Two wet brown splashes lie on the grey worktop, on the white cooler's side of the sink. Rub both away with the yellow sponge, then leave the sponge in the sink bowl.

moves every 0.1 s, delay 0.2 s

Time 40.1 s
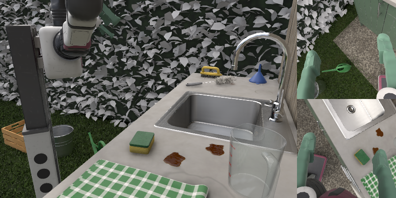C520 R469503454561575525540498408100e461491395 L441520594557566550557513419100e365483606

hold
R500497500e500497500 L500497500
R500490500e500490500 L500490500e500490500
R500483500e498483499 L500483500e500483500
R500479500e494480497 L500479500e500480500
R499481500e502480501 L499481500e500480500
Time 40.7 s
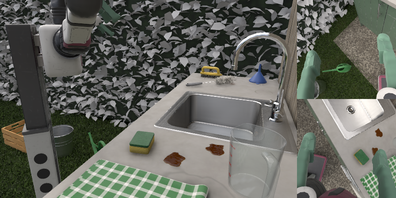C520 R470499454561575525540498408100e461487395 L441516595557566550557513419100e365479606

R499487500e506485503 L499488500e501486501
hold
L501500500
hold
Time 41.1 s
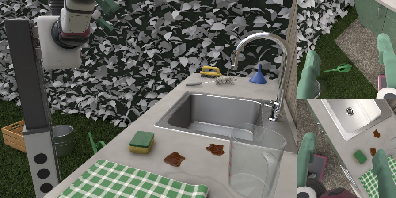C520 R469493454561575525540498408100e462480395 L441510594557566550557513419100e365473606

L500499500
hold
R500500500
R500501503500498501500
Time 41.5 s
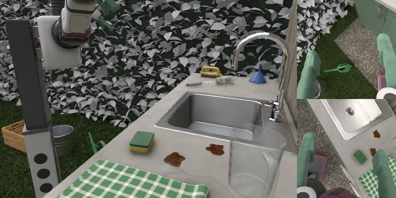C520 R469493454561575525540498408100e462481395 L441510594557566550557513419100e365473606

R500503507499495502500
R501504511499491503500
R500506516499487504500e511503504
R499508521499483505500e507505502
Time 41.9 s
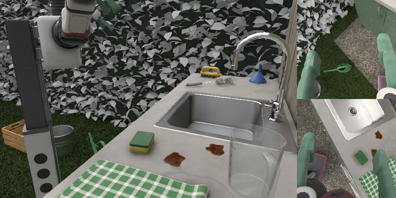C520 R469494458555578530549498413100e464481396 L441510594557566550557513419100e365473606

R497509525500480506500e511507504
R494509529502476507500e517509506
R492510533504473507500e519513506
R490509535507471508500e520517507
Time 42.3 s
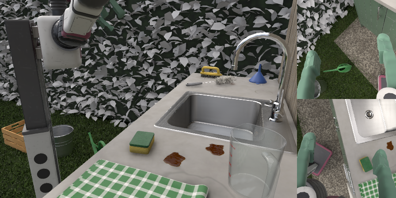C520 R468498467539582543571504430100e469484397 L441510594557566550557513419100e365473606

R488506536511470509500e520521507
R487502537515470508500e519526506
R486498536520471508500
R488492534525474508500
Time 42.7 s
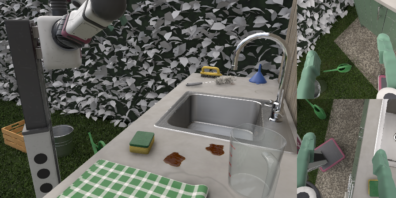C520 R463501483504576565593521469100e478493400 L441510595557566550557513419100e365473606

R492486531529478508500
R500480527533484507500
R510476523537491506500
R522476517538500506500
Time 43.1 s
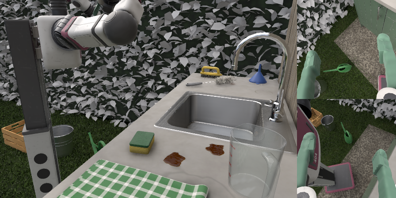C520 R460496496472541587593535514100e483511402 L441510594557566550557513419100e365473606

R534478508537508506500
R545483500536517505500
R556492491532525505500
R565504481526532506500
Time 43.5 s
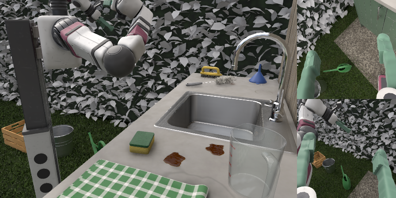C520 R475487500481486597592531523100e477534402 L441510594557566550557513419100e365473606

R569519472519538507500
R568534462512541508500
R563548453504543510500
R555561446497543513500
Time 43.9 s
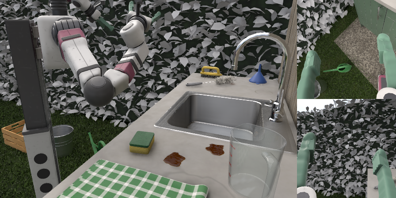C520 R505495488534458584591538482100e459553401 L441510594557566550557513419100e365473606

R542570441492542515500
R528576438487539517500e445513501
R513578436483535520500e447508502
R500578437481531522500
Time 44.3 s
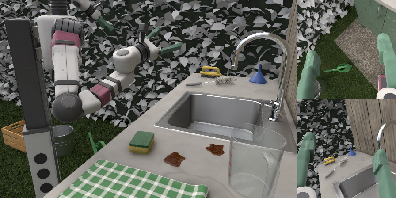C520 R523525462585479549552548430100e435563402 L441510594557566550557513419100e365473606

R487574441480526522500
R478568445481522522500
R472560451482519522500
R469551457484515521500
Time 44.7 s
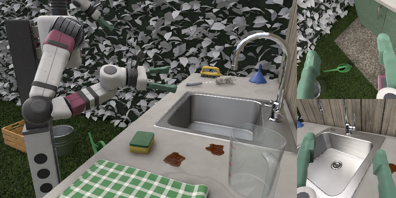C520 R518558436598519511504532405100e413563404 L441510594557566550557513419100e365473606

R468542464486512519500
R470533471488509516500
R475524479492506513500
R481517485494505510500
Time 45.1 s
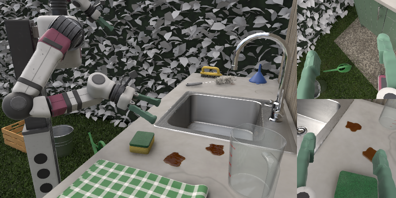C520 R503579419587547484479506402100e400560407 L441510594557566550557513419100e365473606

R488510491496503506500
R496504497
R500501499
hold
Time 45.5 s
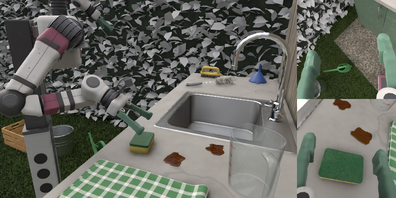C520 R498582416582553479475500403100e396559408 L441510595557566550557513419100e365473606

hold
R499509499
R498519497
R498525497500501500500
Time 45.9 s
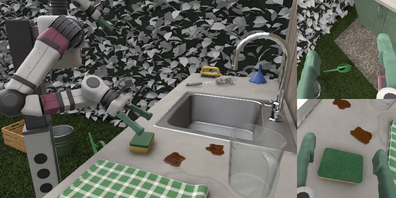C520 R498584415582553479475500403100e395560409 L441510594557566550557513419100e365473606

R498527498
R499522499
R500516499500500500466
R500510500
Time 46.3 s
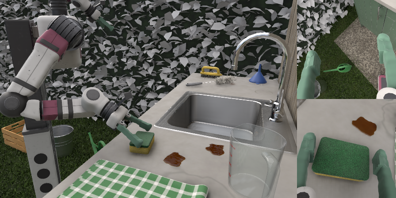C520 R497595414582553478474500403100e393563416 L441510595557566550557513419100e365473606

R500506500
R500503500
hold
hold
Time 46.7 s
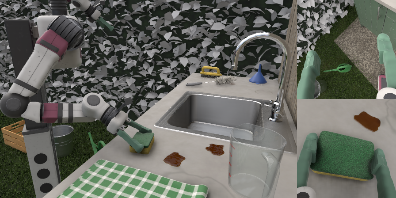C520 R497598414582552478474500403087e393564417 L441510595557566550557513419100e365473606

hold
hold
hold
R503496495
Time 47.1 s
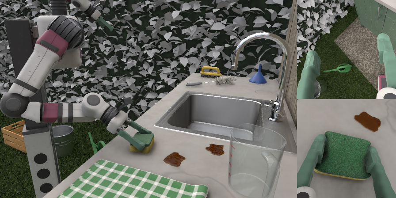C520 R497597414582552478474500403069e393564417 L441510595557566550557513419100e365473606

R507490490500500501495
R513488481
R520488473
R524492467500501500508
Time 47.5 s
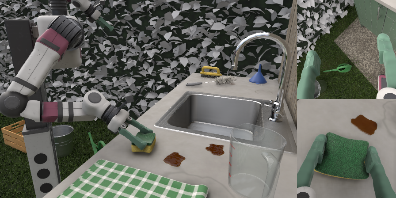C520 R500594410582553479475500403067e397559407 L441510595557566550557512419100e365473606

R525496466500501499510
R520497473500501499500
R513498482
R506499491499501500490
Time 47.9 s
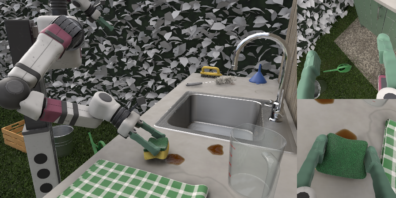C520 R510592396582553478474500403073e411544390 L441510594557566550557513419100e365473606

R501499498499500500490
hold
R500500500
hold
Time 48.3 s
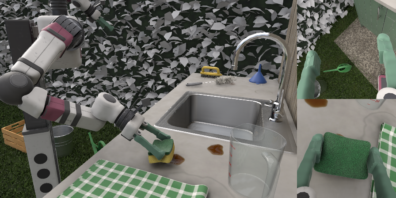C520 R512591394582553478474500404075e413543389 L441510595557566550557513419100e365473606

R500500500500500500494
hold
hold
R500509500
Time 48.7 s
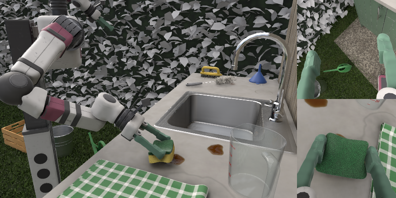C520 R512591394582553478474500404068e413543389 L441510594557566550557513419100e365473606

R500518500500500500490
R500518500
R501514499500500500505
R509509496500501500506
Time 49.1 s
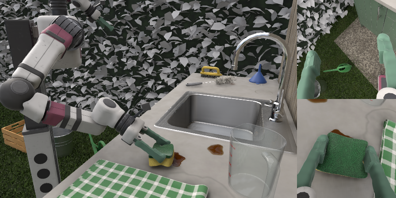C520 R512597394582552478474500403060e411549393 L441510595557566550557512419100e365473606

R519506494501501501500
R529505490
R537504488
R535504489500500500497
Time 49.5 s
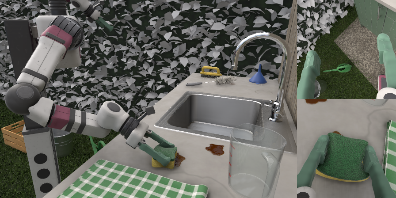C520 R519598392582553477473500404068e417553394 L440510595557566550557512419100e365473606

R525503493
R506503503
R490503513
R476502515
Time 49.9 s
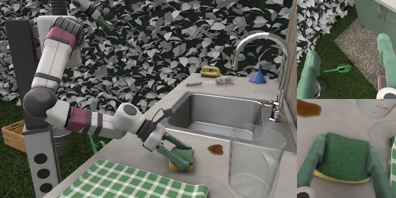C520 R527598392582553477474500404068e425556395 L441510595557566550557513419100e365473606

R468502512
R469502509
R476503507
R496503506
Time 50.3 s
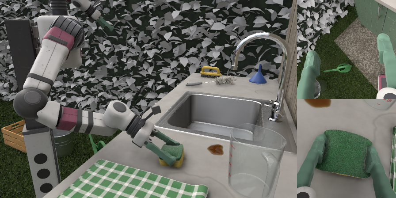C520 R517598397582552477474500404068e414556397 L441510595557566550557513419100e365473606

R516503505
R530502500
R537502495
R534503492
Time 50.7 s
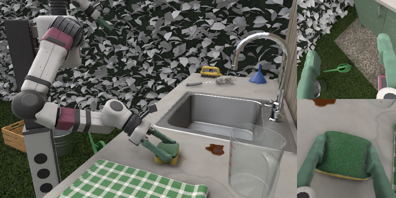C520 R520598398582552477473500404068e418559399 L440510594557565550557512419100e365473606

R527502493
R520497499
R517492506
R523491514
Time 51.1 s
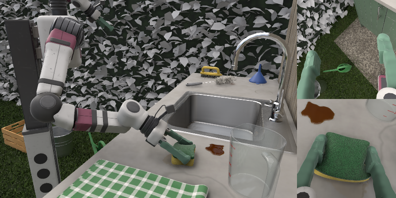C520 R532597397582553478474500404068e428561399 L441510595557566550557512419100e365473606

R529493520
R528501521
R522509519
R514510512
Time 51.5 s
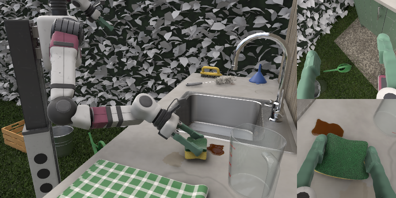C520 R545596406582553478473500404067e439567406 L441510595557566550557513419100e365473606

R509508505
R512506499
R520504495
R529504492
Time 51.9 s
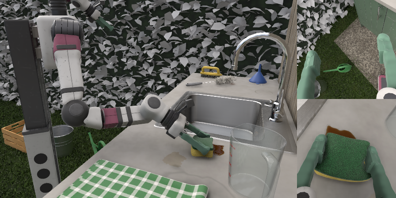C520 R549598407582553478474500404068e444570412 L440510594557565550557512419100e365473606

R534504490
R531504490
R522503492
R505503501
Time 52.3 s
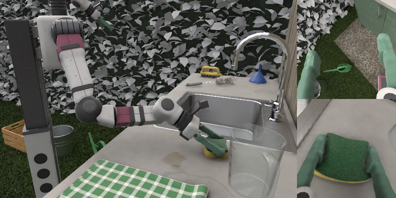C520 R561598405582553478474500403068e456568415 L440510595557566550557512419100e365473606

R489503509
R476503512
R468504511
R469503508
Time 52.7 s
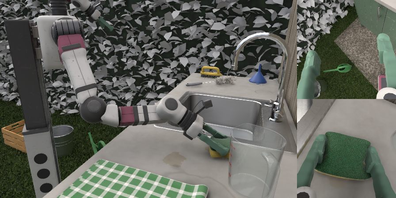C520 R558598408582553478474500403068e453570416 L441510594557566550557513419100e365473606

R477503505
R496504503
R515504502
R527504499
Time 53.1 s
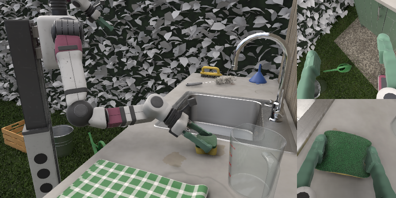C520 R551598411582552477474500404068e446572416 L440510595557566550557512419100e365473606

R534503495
R531503492
R524502493
R512494500500500501500
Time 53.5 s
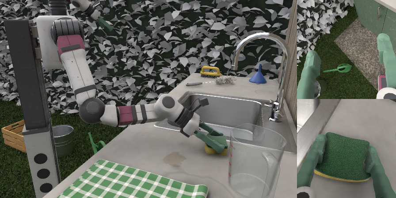C520 R564598410582553478474500403068e457570419 L440510595557566550557512419100e365473606

R502486509500499501500
R497481523501498502500
R494479536501497503500
R493481544500496504500
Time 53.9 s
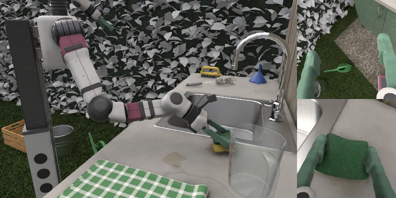C520 R565592417581555480476500403067e460569421 L441510594557566550557513419100e365473606

R493486545500496504500
R494491536501497503500
R496494524501498502500
R499497511
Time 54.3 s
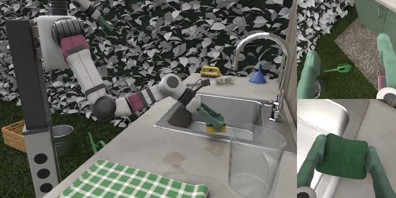C520 R562586435579560485481500402067e462573430 L441510595557566550557513419100e365473606

hold
hold
hold
R498501506500498503500
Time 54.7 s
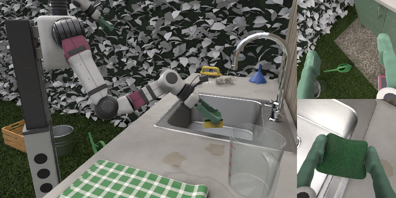C520 R562586436579560485481500402067e463573432 L441510594557566550557513419100e365473606

R497502514501496507500
R496502524501494510500
R495503531500492513500
R493504535500491516500
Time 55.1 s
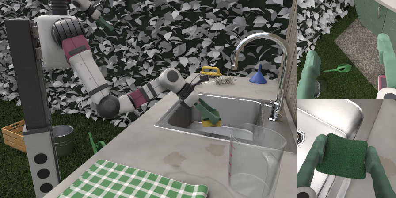C520 R561586442573567490487499401067e466573435 L441510594557566550557513419100e365473606

R493504536501491516500
R493506535501491516500 L500500500
R493511531501492515500
R495521522501494513500
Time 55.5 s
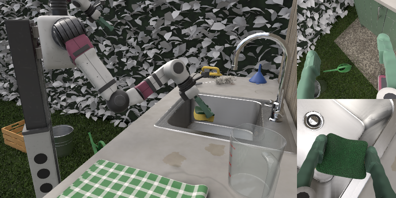C520 R557589460554584501503499400067e474570445 L441510595557566550557513419100e365473606

R497533513500497511500
R499542506500499508500
R499548502500499507500
R499550500500500507500
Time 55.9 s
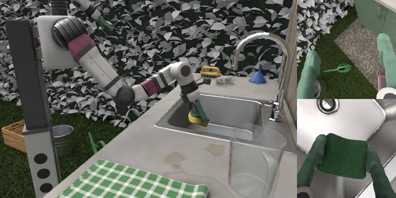C520 R556602465541591503507500400067e476569452 L441510595557566550557513419100e365472606

R499550499500500506500
R499549499499500505500
R500546500499500505500
R500537500500500503500
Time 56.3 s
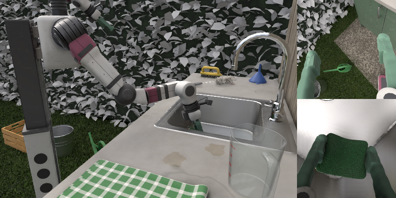C520 R556625465531595502508500400067e478567456 L441510594557566550557513419100e365472606

R500528500500500502500
R500517499
R500508499500500499533
R500505499
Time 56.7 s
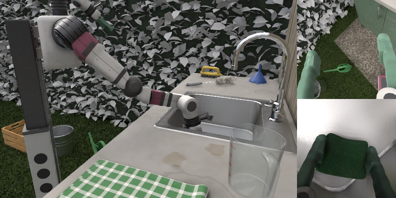C520 R556638465527596502508500400067e484561462 L441510595557566550557513419100e365472606

R500505499
hold
hold
hold
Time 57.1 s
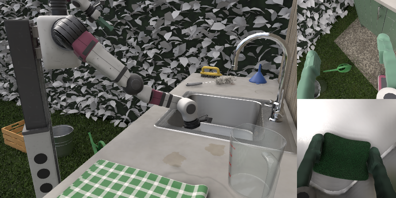C520 R555639465528596502508500400084e485560463 L441510594557566550557513419100e365472606

R500500500
hold
hold
R500487500500500499500
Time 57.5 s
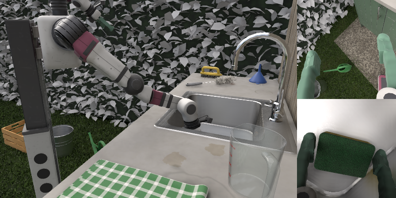C520 R556639465528596502508500400100e485561463 L441510594557566550557513419100e365472606

R501473500500500498500
R500461499500500497500
R500452499500500496500
R499448499500500495500
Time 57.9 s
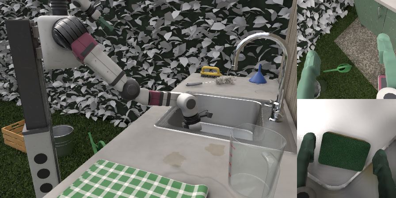C520 R556629465531595502508500400100e479567458 L441510594557566550557513419100e365472606

R499448500501500494500
R497452500501500492500
R494455499501500489500
R492459499501500486500
